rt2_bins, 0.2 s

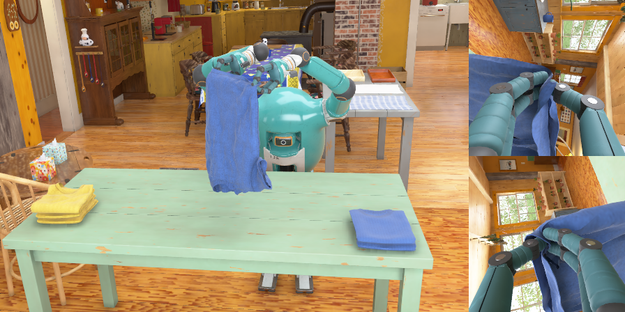R 600 -218 1303, 74 -62 -24, -18 16 -97, 0, tips 0 -6 143, 12 3 144, -12 7 145. L 736 -56 1297, 75 -61 -26, 20 -17 97, 0, tips 0 5 143, 12 -6 145, -12 -7 145. Base. Camera 2356 140 1661, -92 -16 -35, -15 99 -4

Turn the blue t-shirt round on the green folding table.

0 129 127 129 127 127 127 255 128 128 128 128 128 128 128 128 128 129 127 129 127 127 127 255 128 128 128 128 128 128 128 128 128 128 128 128
